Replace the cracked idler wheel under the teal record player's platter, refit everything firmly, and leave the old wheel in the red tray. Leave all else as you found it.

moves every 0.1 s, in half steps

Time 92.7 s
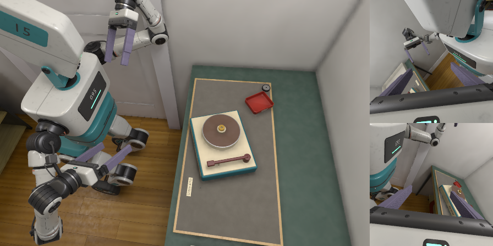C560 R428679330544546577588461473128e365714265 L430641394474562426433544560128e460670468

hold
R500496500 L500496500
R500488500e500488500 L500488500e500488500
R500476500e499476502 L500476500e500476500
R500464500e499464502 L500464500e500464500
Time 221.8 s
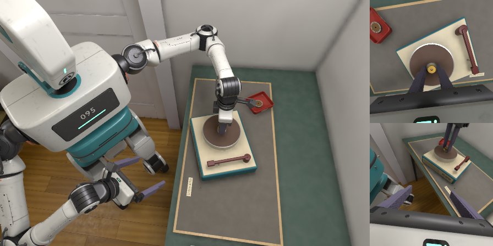C560 R457699313549571551572500431128e363686252 L528709361500600499498499400036e514652434

L500500500502394501500
L500500500502394501500
L500500500500392500500
L500500500500392500500
L500500500500392500500
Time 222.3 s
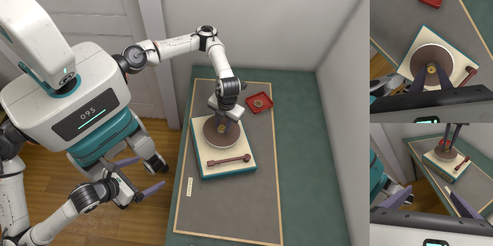C560 R457699313549571551572500431128e363686252 L528708361500600500585500447036e514653434

L500500500500394500500
L500500500500418500500
L500500500502460501500
hold
L500500500500500500500
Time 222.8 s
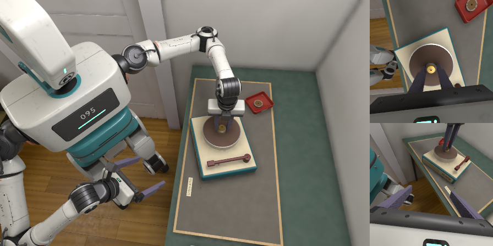C560 R457699313549571551572500431128e363686252 L528708361500600500600500492036e514653434

L500500500
hold
L500500500500500500464
hold
L500500500
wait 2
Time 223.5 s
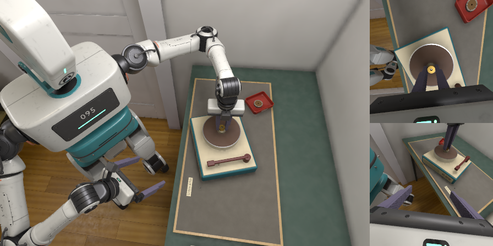C560 R457699313549571551572500431128e363686252 L528708361500600500600500492024e514653434

hold
L501500498500508500500
L501500498500522500500
L501500498498546499500
L501500498500578500500
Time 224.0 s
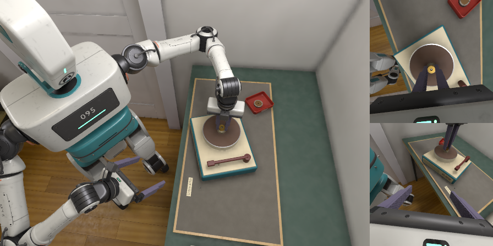C560 R457699313549571551572500431128e363686252 L528708361500600500596500474023e514653434

L501500498500600500500
L501500498498608499500
L500500500500608500500
L500500500500606500500
L500500500500606500500
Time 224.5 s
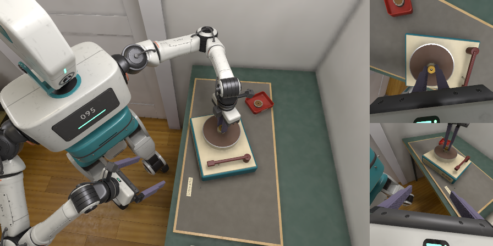C560 R457699313549571551572500431128e363686252 L528709361500600500531500405023e514653434

L500500500499608502500
L500500500499592502500
L499500502500562500500
L499500502500542500500
L499500502500536500500
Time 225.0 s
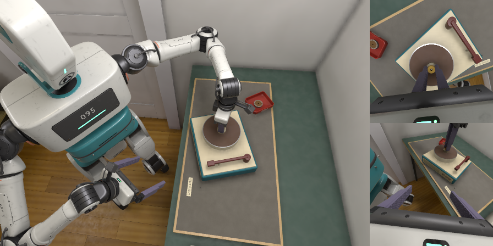C560 R457699313549571551572500431128e363686252 L528709361500600500459500409023e514653434

L499500502500536500500
L499500502500534500500e499492502
L499500502500534500500
L499500502500536500500
L501500503500536500500
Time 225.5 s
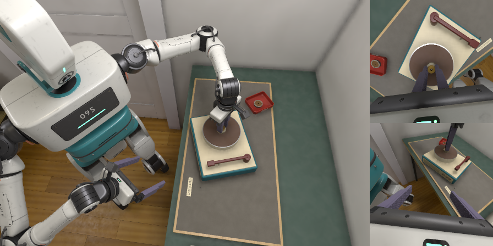C560 R457699313549571551572500431128e363686252 L528709361500600500430500428023e514652434

L501500503500534500500
L501500503500534500500
L501500503500534500500
L501500503500534500500
L501500503500536500500
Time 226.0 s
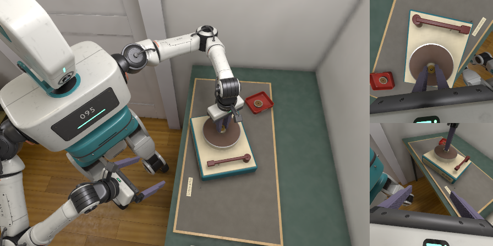C560 R457699313549571551572500431128e363686252 L528709361500600500411500455023e514652434

L501500503500536500500
L501500503500534500500
L501500503500534500500
L501500503500534500500
L501500503500552500500
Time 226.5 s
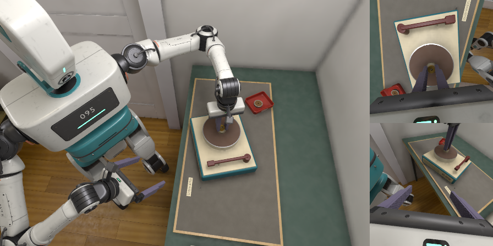C560 R457699313549571551572500431128e363686252 L528709361500600500401500488023e514652434

L501500503500580500500
L503500503500600500500
L503500503500606500500
L503500503500606500500
L503500503500606500500
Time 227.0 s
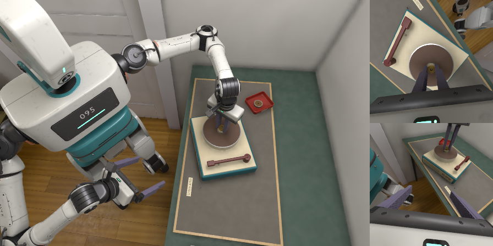C560 R457699313549571551572500431128e363686252 L528709361500600500430500571023e514652434

L503500503500590500500
L504500502500562500500
L504500502501542498500
L504500502501536498500
L504500502500534500500
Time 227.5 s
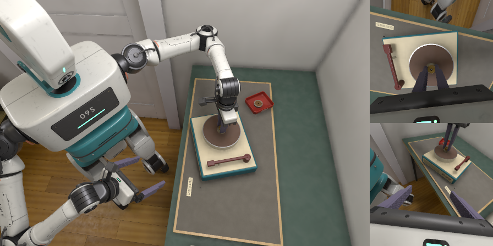C560 R457699313549571551572500431128e363686252 L528709361500600500482500598023e514652434

L504500502500534500500
L504500502501552498500
L504500502501580498500
L504500502500582500500
L504500500500560500500
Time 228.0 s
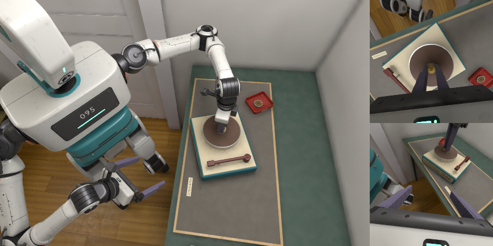C560 R457699313549571551572500431128e363686252 L528709361499600500538500593023e514652434

L504500500501544498500
L500500500500488500500
hold
hold
hold
hold
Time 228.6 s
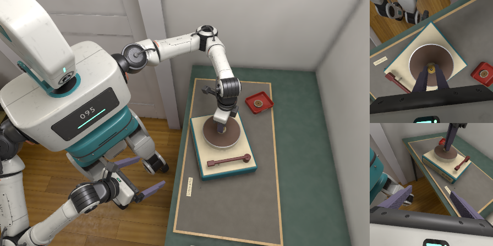C560 R457699313549571551572500431128e363686252 L528709361499600500543500590023e514652434

L500500500500510500500
L500500500500530500500
L500500500500558500500
L500500500500494500500
hold
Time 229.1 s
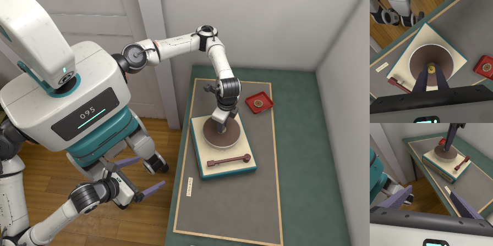C560 R457699313549571551572500431128e363686252 L528709361499600500550500587024e514652434

hold
hold
hold
L500500500500496500519
hold
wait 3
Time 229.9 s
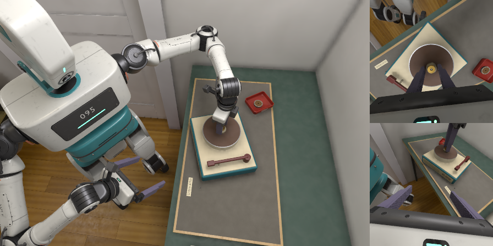C560 R457699313549571551572500431128e363686252 L528709361499600500549500587042e514652434

hold
hold
hold
L500486500500500500528
L500472500500498500500
L496466500500490500500
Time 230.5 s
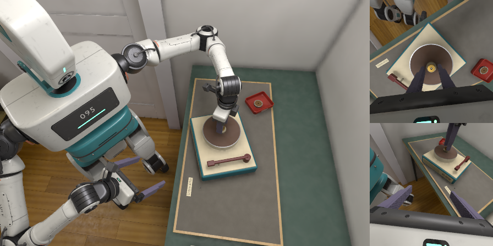C560 R457699313549571551572500431128e363686252 L528706361499600500548500588042e514652434

L492466503500480500500
L489466504500470500500
L489466506500464500500
L486464507500464500500
L486466507500464500500
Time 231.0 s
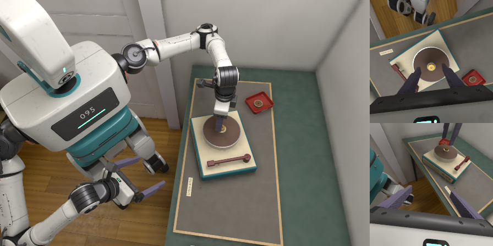C560 R457699313549571551572500431128e363686252 L525696362500600500521500598070e514650434

L486466507500464500500
L487466505500464500500
L487466505500466500500
L487468505500468500500
L489474504500476500500
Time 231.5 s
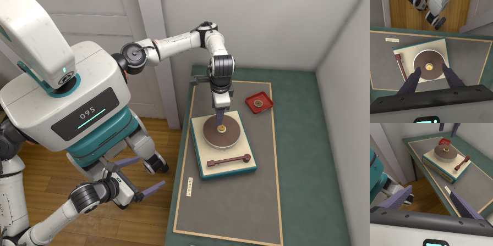C560 R457699313549571551572500431128e363686252 L521686364500600499488501599070e515648433

L491480505502484501500e502490501
L495488502
L499496502500498500500
hold
hold
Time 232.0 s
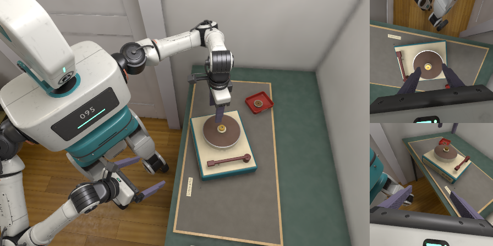C560 R457699313549571551572500431128e363686252 L520684365500600500480500598070e515646433

hold
hold
hold
hold
hold
